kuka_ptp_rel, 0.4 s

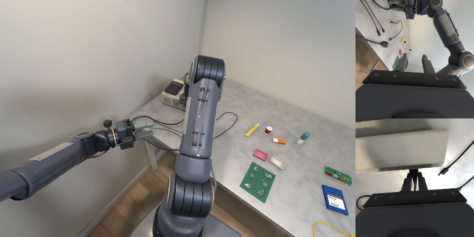R joints 60 35 0 76 -11 54 29, 299 -646 46, -1 4 -100, -100 -10 0, 16. L joints -32 67 17 78 65 55 -33, 308 -335 231, -52 -84 -16, -7 -15 99, 40. Torso joints 510. Camera 13 -64 722, 35 -57 -75, -85 -53 0

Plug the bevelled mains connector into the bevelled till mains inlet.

R: PTP_REL {A1 -1.16, A2 -1.80, A3 -0.47, A4 4.21, A5 -0.48, A6 -2.22, A7 1.30}
R: GRIP(39.5)
L: PTP_REL {A1 0.12, A2 -0.18, A3 0.04, A4 0.22, A5 0.04, A6 -0.03, A7 -0.11}
